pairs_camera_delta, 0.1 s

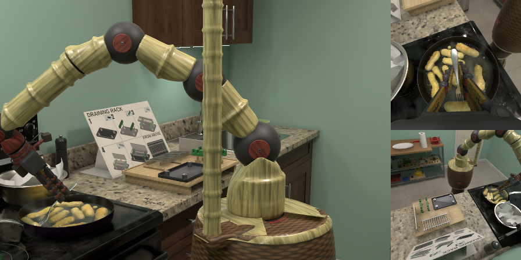R -407 189 1472, 44 70 56, 63 20 -75, 13. Base. Camera 579, 0 -98 -20

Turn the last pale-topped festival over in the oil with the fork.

position x=-4 y=-10 z=-6 rotation rx=+5.0 ry=+1.1 rz=-5.5 grip=-13 | base forward=+0 left=+0 turn_left=+0.0
